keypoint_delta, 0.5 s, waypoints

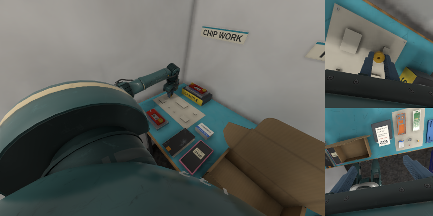R 427 95 -73, 0 100 0, 62 0 -79, 110. L 58 465 629, 0 97 24, 64 -18 74, 25. Base. Head 52 44. Camera 502, 0 69 72, 100 0 0

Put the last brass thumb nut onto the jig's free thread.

R500500500 L452474449472507486526503473 B500500500 E499500
